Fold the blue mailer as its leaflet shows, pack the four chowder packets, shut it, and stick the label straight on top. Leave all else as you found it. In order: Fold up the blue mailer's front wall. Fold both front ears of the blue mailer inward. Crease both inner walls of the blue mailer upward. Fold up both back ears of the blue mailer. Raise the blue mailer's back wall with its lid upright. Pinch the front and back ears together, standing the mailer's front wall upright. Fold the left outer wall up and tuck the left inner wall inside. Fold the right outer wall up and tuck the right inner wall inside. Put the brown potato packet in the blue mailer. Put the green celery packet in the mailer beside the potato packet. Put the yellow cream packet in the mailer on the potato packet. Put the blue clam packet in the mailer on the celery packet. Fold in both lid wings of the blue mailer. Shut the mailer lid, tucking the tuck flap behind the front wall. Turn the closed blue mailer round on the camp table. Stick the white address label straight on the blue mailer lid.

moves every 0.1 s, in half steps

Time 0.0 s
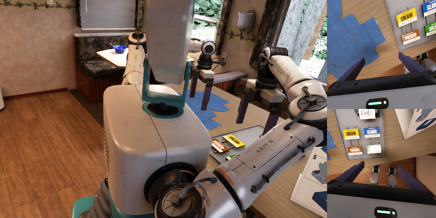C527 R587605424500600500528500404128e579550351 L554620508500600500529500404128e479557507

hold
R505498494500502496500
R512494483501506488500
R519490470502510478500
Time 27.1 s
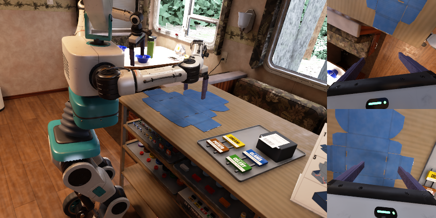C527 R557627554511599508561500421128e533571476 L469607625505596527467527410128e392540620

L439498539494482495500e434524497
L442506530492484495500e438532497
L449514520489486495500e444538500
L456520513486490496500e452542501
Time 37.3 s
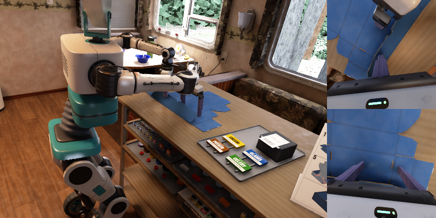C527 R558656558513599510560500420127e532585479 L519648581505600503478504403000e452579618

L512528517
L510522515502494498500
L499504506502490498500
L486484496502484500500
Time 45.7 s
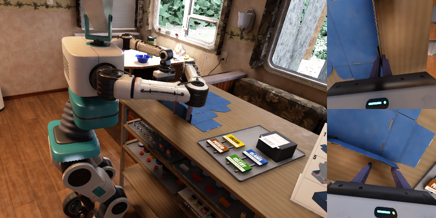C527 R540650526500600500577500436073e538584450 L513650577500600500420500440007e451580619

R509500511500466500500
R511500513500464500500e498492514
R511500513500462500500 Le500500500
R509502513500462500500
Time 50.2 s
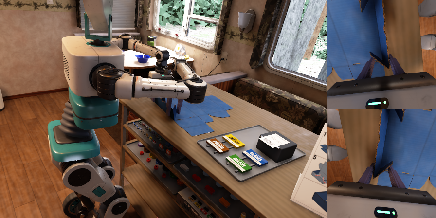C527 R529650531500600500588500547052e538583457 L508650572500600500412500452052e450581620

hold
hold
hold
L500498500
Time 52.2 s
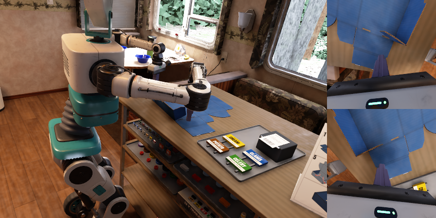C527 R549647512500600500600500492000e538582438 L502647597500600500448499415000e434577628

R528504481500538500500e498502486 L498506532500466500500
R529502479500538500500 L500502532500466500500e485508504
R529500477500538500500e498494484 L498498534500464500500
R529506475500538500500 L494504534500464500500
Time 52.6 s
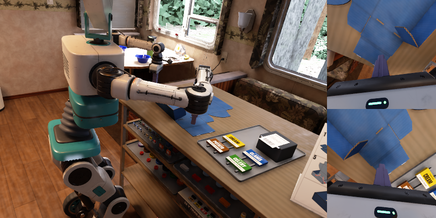C527 R555648507500600500593500463000e537583435 L502647604500600499473499404000e431579629

R531500477500538498500 L498500536502466500500
R527504475498538500500 L494504534502466500500
R529504475500538500500 L496504534500464500500
R529504475500538500500 L496504536500464500500
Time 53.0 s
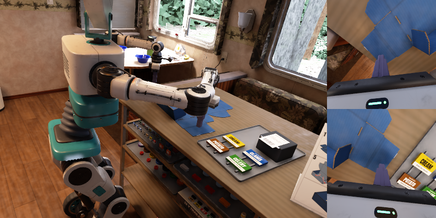C527 R561649502500600500578500437000e536583431 L501648612500600499500499400000e428580630

R529504475500538500500 L496502536500464500500
R529504477500538500500 L496502536500466500500
R529504477500536500500 L496504534500466500500
R527502479500534500500 L496504534502464500500
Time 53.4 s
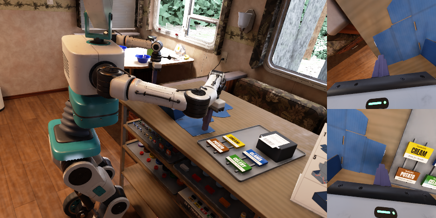C527 R568649497500600500557500418000e536583429 L500649619500600499526499404000e426580631

R520502482500526500500 L496504534502466500500
R513502487500518500500 L495502530500470500500
L496502522500476500500
R502500500 L498502516500484500500
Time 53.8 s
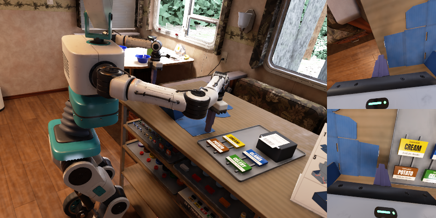C527 R570650494500600501547501412000e535584427 L499650625500600500546500411000e424581632

L499500508500492500500
R500500500 L500500502
hold
hold
R502520502 L504520496
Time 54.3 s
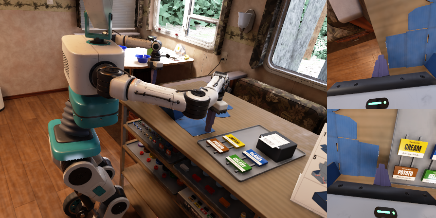C527 R570650495500600501548501412000e535584427 L499650626500600500548500412000e424581632

R502538504e502508504 L509538491e510506497
R499538506 L511536489
R497524510 L512524487
R492512513 L510512485
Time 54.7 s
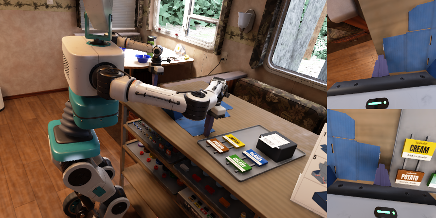C527 R570657496500600500548501412000e536586429 L501657623500600500548500412000e427583631

R492502515 L508502485
R492482513 L508484487
R492464513500500500500 L508466487
R490454521 L510452481
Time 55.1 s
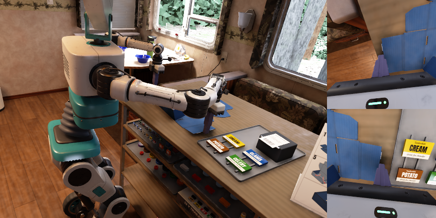C527 R569652497501600499547498412000e536585430 L502652622499600501548501413000e428582631

R487452525 L513452475
R484456530 L518456468
R482462536 L520462464
R482470536 L520470464
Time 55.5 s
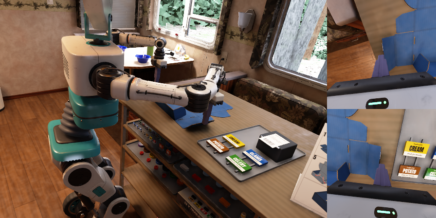C527 R566643503501600499547499412000e537581434 L505642617499600501548501413000e431578630

R485480528 L515480472
R500488502 L500490500
R519494478 L491496527498502498500
R543498497504500496500e500494502 L520500536500500496500e502494498
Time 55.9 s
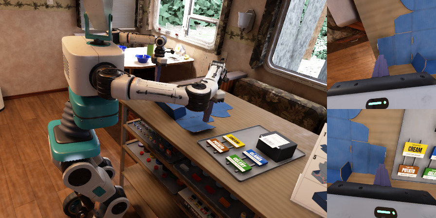C527 R568640502500600500547500412000e537580434 L505640619500600500548500412000e431577630

R559504533505500494500e506494539 L559504533503500494500
R565510562503500492500 L588508522505500492500
R563512580505500491500 L599512511505500491500
R553520582505500491500 L599520501505500491500
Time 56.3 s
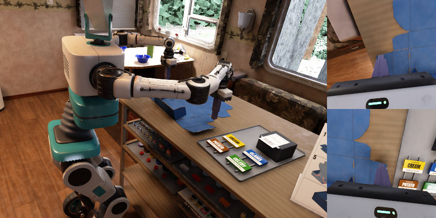C527 R582642516505600503548500412000e538580448 L524642623506600502548499412000e443577624

R542530575503500492500 L587530494505500492500
R526536557503500494500 L562536489505500494500
R510534535503500494500 L536532488
R502520516 L515520494502500496500
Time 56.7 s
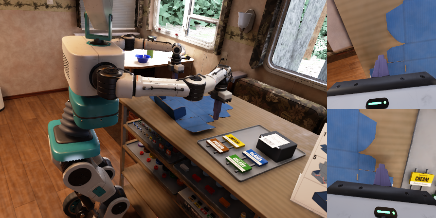C527 R586649527509599505547500412000e537583462 L536649620508600505548500412000e455581616

hold
hold
hold
R498518504 L500520496
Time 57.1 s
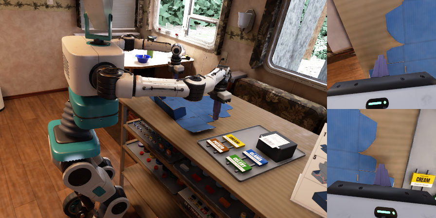C527 R586650527510599505547500412000e537584462 L536650620510599505548500412000e454581617

R497536510 L503536492
R495536511 L505536491
R494524513 L507524489
R490512515 L508512485
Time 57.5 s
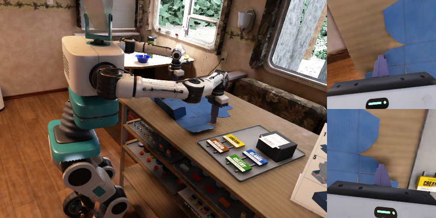C527 R585657530509599505548500412000e537587464 L537656618509599505548500412000e456585616

R492500517e499494512 L508500485
R494484513e499484510 L508484485e507486495
R492466517 L510466483
R488454521 L513454477496502498500
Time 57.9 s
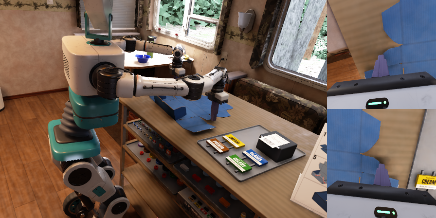C527 R585652531510599504547498412000e537584465 L538652617509599507548502413000e457582615

R483456526 L513458473
R482458532 L518458468
R482466530 L518464468
R495484506504500502500 L505482492
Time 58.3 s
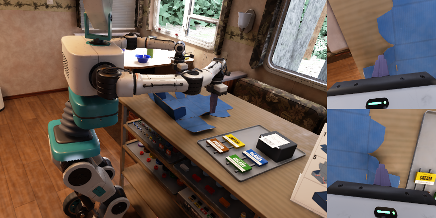C527 R582643535510599504547499412000e536580468 L540643613509599506548501412000e459578613

R510504479506500505500 L488504521494502497500
R518528468515498508500 L482530532485502492500
R515548474525496513500 L485548526475502487500
R507550491528496515500 L495548509472502485500
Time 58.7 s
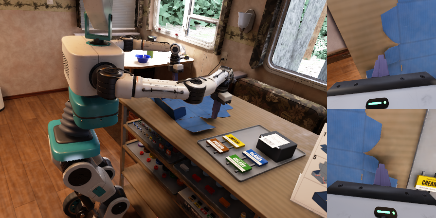C527 R585651529502598517548514414000e538585459 L537651618515598492546486412000e453583618

R500536504524498515500 L504536496474502485500
R492518513519498510500 L507520489481502488500e485516508
R490504517513498508500 L510504483487502492500e494504503
R487486525509498505500e502498502 L515484474492502495500
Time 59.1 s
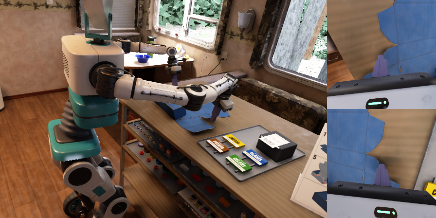C527 R584654532495595530548529417000e538590455 L538654616523595479543471415000e449587621

R477470540508498505500e501488512 L521468460492502497500
R462452568511498505500e497484526 L536452432489502495500
R447458591513496508500e496490538 L549458407487504492500e529490479
R454482583508498505500e493496545 L546482415491502495500e533506474
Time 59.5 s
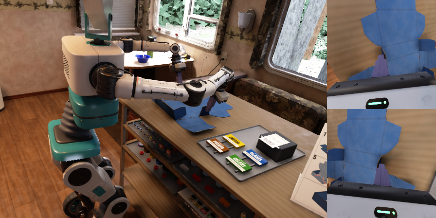C527 R577645546491593537548536420000e537587460 L546645602526592472541463416000e452585618

R454504583e490504555 L544506416e540510468
R462528568500500500500 L538530434500500500500
R475548547498500498500 L525548453504500502500
R482544532496500498500 L518542468504500502500
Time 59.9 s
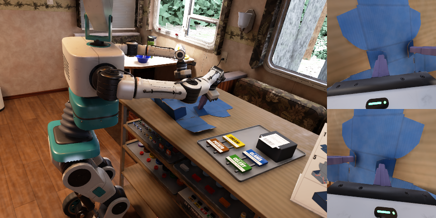C527 R569652559491593536548535420000e535590470 L553652589525593473541464416000e460588611

R488538521496502498500 L512536479504498500500
R495520511 L507522489
R495514508 L503514492
R500498500502498502500 L500500500
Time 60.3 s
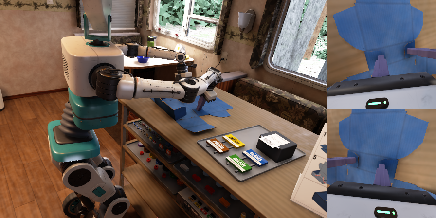C527 R569654560493594534548533419000e534591473 L554654588525594475542466416000e462589609

R507478489 L493480511
R518452466494500497500 L480454534506500503500
R528440447485502490500 L470440555515498508500
R535460438477504487500 L467458563523498513500
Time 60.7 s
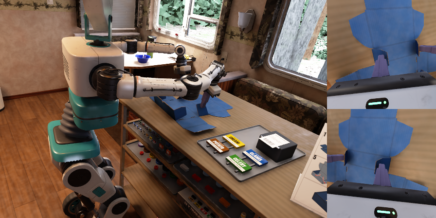C527 R573644552497596528549526416000e536586470 L549644596522596482544474414000e460584612

R537486436475504487500e503468492 L467486565524498515500e496466504
R530500447479502490500 L472502553519498512500
R518506464487502492500 L480506536513498508500
R508508483492500497500 L488508517508498505500
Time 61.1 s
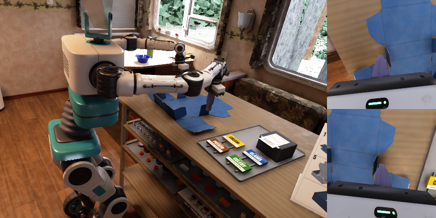C527 R578645542504599515548511413000e536582468 L544645606514599495547489412000e459580613

hold
R500498500500500500500 L500498500
hold
hold
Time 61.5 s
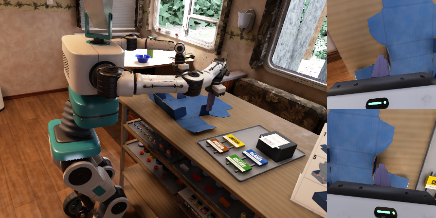C527 R579644541504599514548511413000e536582468 L543644606514599495547489412000e459580613

R494488499501500492500
R487472494500502484500
R479458490501502476500
R471452493503502470540 L504502500502500498500
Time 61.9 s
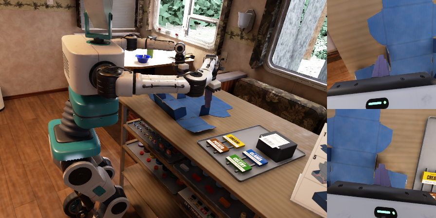C527 R575638540519597515548504413000e537579461 L544644606514599495547489412000e459580613

R458460501506502468540 L515508508507500495500
R444474514510500469540 L528514517513498491500
R435490525514500469540 L543522529519496488500
R430506528515500472540 L553526530522496486500
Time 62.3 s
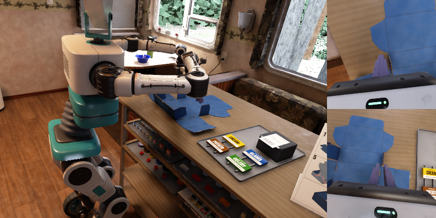C527 R563633544542588522548499412027e538576454 L551648611521598507548496412000e461581611

R432534531512500481540 L549522514517498488500
R443560528507500489540e499526524 L537516496511498491500
R458576513505498494540 L526512481506500497500
R470580503502498498540 L519508474
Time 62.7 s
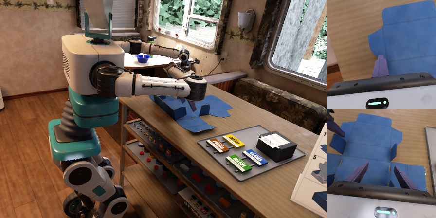C527 R552646548549583527549500413106e538582457 L559651609525596514548500412000e466583605

R483568494500500500529 L510504481
R488550497e498520504
R494536499
R498528498 L498498500
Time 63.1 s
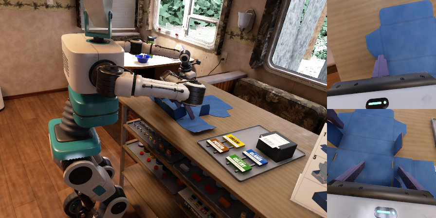C527 R550655548550582528548500412125e538587458 L559651607526596514548500412000e467582604

R500528498 L489492495
L479484490
L475474487
L474470483
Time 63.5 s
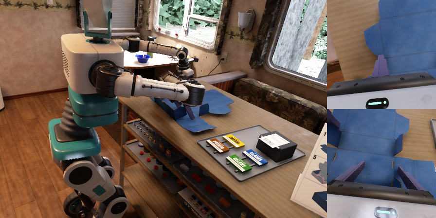C527 R550655548551581528548500413125e538588458 L555647605526595514548500412000e464580608

L472468483
L470468481
L466474478e480476518
L463482474498500504500
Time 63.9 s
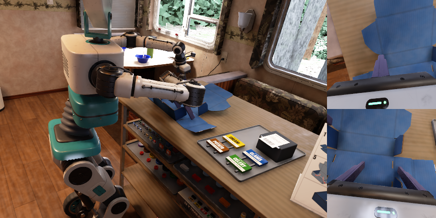C527 R549655548550582529550500413125e538588458 L549639602528595515548500412000e459576613

L459490473
L457494471
L455502471
L455512471
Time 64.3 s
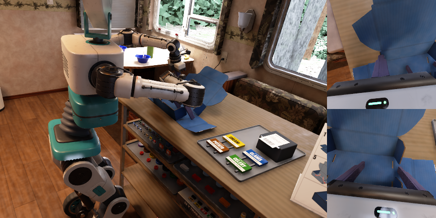C527 R549655548550582529550500413125e538588458 L540635596528595515548500413000e454573617

L457520473
L461528475
L470534482
L479538488
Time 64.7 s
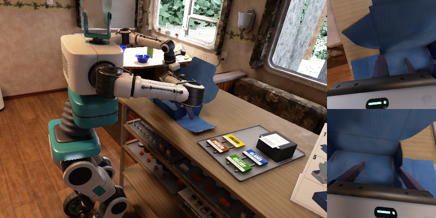C527 R549655548550581529550500413125e538588458 L533636591528595515548500413000e450574620

hold
hold
L504528502
hold
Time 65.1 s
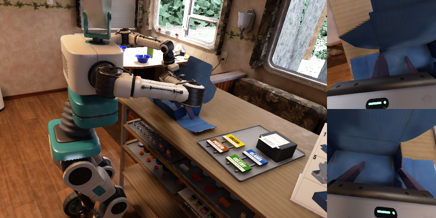C527 R549655548550581529550500413125e538588458 L531637590527595515549500413000e450574620

L504528502
L498528502498498502500
L492528499498496502500e496502504
L490526499500494502500
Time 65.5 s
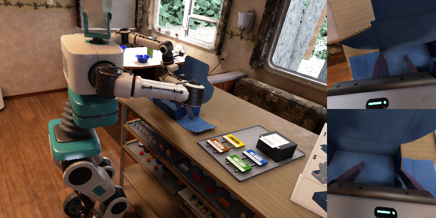C527 R549655548550581529550500413125e538588458 L530638589526595515550499414000e449574620

L490522501500494502500
hold
hold
hold
R505506494
